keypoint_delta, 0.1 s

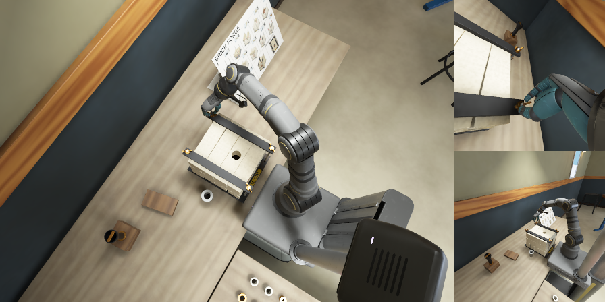R -55 1002 430, 0 100 0, -92 0 -38, 5, tips 13 26 104, 13 51 104, 6 37 62. Base. Camera 1243, 0 96 27, 100 0 0

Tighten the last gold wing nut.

R501503499504501501495501500t500498501i500503501m500500501 B500500500
